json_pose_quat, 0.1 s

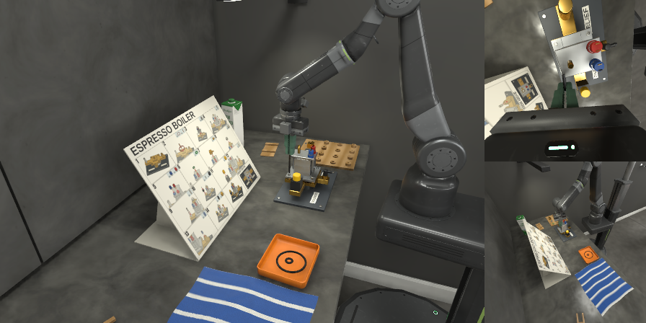R 491 34 159, -1 0 -100, -100 6 1, 4. Base. Camera 83 992 664, 47 -75 -46, -86 -51 -4
{"arm": {"position": [0.491, 0.034, 0.159], "rotation": [0.005, 0.686, -0.727, -0.002], "gripper": 0.004}, "base": [0.000, 0.000, 0.000]}

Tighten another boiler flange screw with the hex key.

{"arm": {"position": [0.491, 0.035, 0.160], "rotation": [0.006, 0.851, -0.525, -0.001], "gripper": 0.000}}
